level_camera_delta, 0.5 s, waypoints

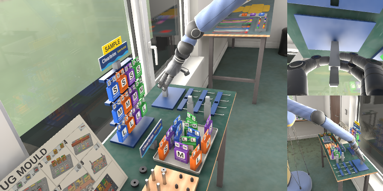R 36 615 1136, -47 87 18, -42 -4 -91, 21, tips 0 -24 159, 15 19 160, -15 19 160. Base. Camera 692, -6 50 86, 99 13 0

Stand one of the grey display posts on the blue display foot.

R500505500500501499485t500508497i500493497m500493497 B500500500
